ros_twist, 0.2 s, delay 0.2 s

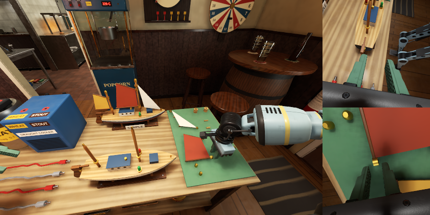R 445 -308 54, -1 1 -100, 100 0 -1, 22. L 395 389 272, 0 -71 -71, -100 0 0, 34. Base. Head -8 39. Camera 188 -11 585, 77 -10 -63, -13 -99 0

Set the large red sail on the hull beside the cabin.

right_twist: {linear: {x: 0.001, y: 0.003, z: -0.066}, angular: {x: 0.00, y: 0.00, z: -0.04}}
right_gripper: {position: 0.022}
left_twist: {linear: {x: 0.000, y: 0.000, z: 0.000}, angular: {x: 0.00, y: 0.00, z: 0.00}}
left_gripper: {position: 0.034}
cmd_vel: {linear: {x: 0.000, y: 0.000}, angular: {z: 0.00}}
head: {pan: 0.00, tilt: 0.00}
